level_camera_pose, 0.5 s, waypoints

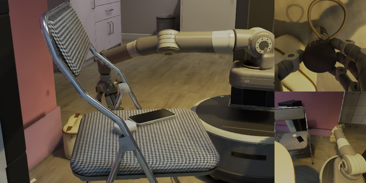R -172 706 1839, 1 100 0, 75 -1 -66, 58, tips 0 -42 175, 30 25 177, 0 39 177, -30 24 177. Camera 916, -1 31 95, 100 2 0
R457676710501600500575499434058t500500500i500500500m500500500r500500500

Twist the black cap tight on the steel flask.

R457666710502600499574498433043t500527494i500485495m500486498r500486495
